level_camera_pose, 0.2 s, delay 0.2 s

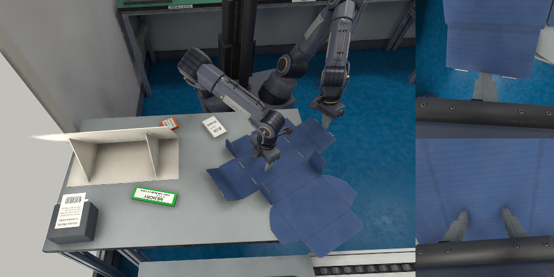R 173 876 525, 0 100 0, 50 0 -86, 60. L 446 860 680, 13 97 -20, -45 23 86, 0. Base. Camera 891, -3 81 59, 100 4 0
R543719381500600500550500414060 L612715420513597480455523586000 B500500500

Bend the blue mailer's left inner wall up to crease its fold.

R543722382500600500551500414060 L601710415508599488445515582000
